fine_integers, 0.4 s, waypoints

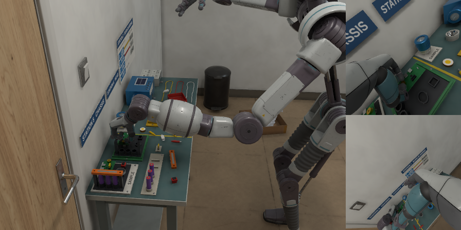R 603 26 1373, 46 73 -51, 70 -65 -30, 119, tips 21 -14 152, 30 130 154, 6 130 155. L 880 302 837, 0 2 -100, -93 36 1, 2, tips 24 -41 133, 27 -72 136, 9 -55 89. Base. Camera 503 1615 1807, 10 -85 -52, -99 -11 -1
60283,2578,137291,-21760,-7333,-10082,11900,2128,-1356,15192,2995,12957,15361,574,13024,15452,88033,30229,83714,-17743,25840,260,215,2425,-4088,13318,2714,-7207,13560,893,-5478,8926,0,0,0

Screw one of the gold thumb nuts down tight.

60346,2539,137246,-21763,-7330,-10068,11900,2124,-1353,15192,2996,12954,15362,572,13022,15453,88171,30004,83494,-6469,30761,131,0,2461,-4687,13008,2810,-6560,13257,894,-5482,8410,-1,2,3
